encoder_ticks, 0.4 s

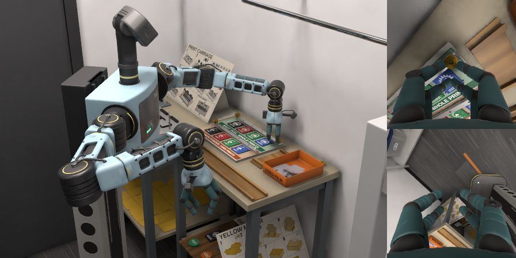R joints 89 88 -78 137 90 -91 -131, 363 -298 191, 17 0 -98, -98 0 -17, 30, tips 19 -23 131, 19 23 131, -19 23 131, -19 -23 131. L joints 50 65 -54 73 -105 84 -85, 488 486 28, 0 0 -100, 4 -100 0, 15, tips 18 14 130, 19 -16 130, -19 -5 127, -19 5 127. Torso joints 734. Base. Camera 635 -1457 1018, -22 87 -44, 97 24 -2
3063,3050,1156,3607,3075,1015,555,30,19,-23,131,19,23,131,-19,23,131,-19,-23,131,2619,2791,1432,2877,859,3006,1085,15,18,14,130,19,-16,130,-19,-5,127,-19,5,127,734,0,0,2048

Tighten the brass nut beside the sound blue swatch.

3062,3047,1156,3603,3075,1015,553,30,19,-23,131,19,24,131,-19,23,131,-19,-23,131,2631,2785,1424,2851,861,3000,864,0,18,-12,115,19,24,102,-19,24,105,-19,-24,105,734,0,0,2048
